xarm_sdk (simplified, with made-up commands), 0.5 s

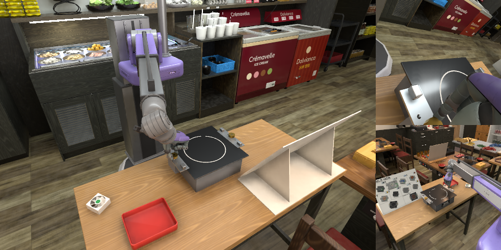R 698 -213 120, 0 0 -100, -47 89 0, 4, tips 15 30 121, 15 66 123, 7 33 70, -7 29 65, -16 31 57. Base. Camera 1265 -534 668, -70 47 -54, 56 83 0
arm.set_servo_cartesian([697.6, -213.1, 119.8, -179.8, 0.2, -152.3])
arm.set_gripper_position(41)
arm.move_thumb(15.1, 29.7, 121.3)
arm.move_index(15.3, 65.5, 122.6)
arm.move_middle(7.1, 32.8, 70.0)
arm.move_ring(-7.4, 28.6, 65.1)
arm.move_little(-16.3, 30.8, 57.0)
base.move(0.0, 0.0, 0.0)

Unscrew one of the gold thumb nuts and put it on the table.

arm.set_servo_cartesian([700.0, -214.0, 135.5, -179.9, 0.0, -154.3])
arm.set_gripper_position(0)
arm.move_thumb(15.7, 41.8, 117.3)
arm.move_index(17.1, 52.2, 119.8)
arm.move_middle(7.0, 32.4, 70.5)
arm.move_ring(-7.7, 28.9, 63.8)
arm.move_little(-15.7, 30.8, 57.6)
